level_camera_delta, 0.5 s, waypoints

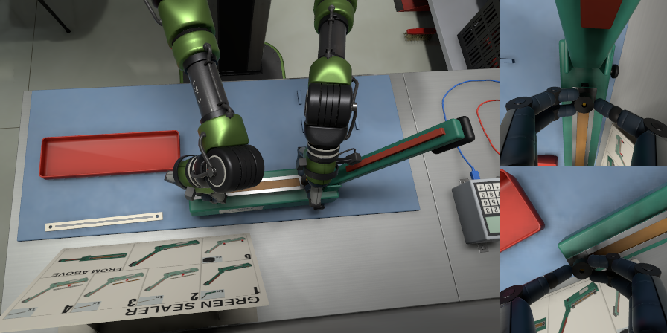R -56 804 211, 0 100 0, 96 0 -27, 20, tips 0 -23 129, 12 14 131, -12 14 131. L 177 805 240, -1 100 0, 8 0 -100, 20, tips 0 22 129, 12 -14 131, -12 -16 131. Base. Camera 1756, 6 95 32, 100 -6 0

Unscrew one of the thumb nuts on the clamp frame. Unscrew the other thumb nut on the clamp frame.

R499500501499390500483t500511494i500493495m500493496 L500500500501389499483t500492496i500503497m500506497 B500500500
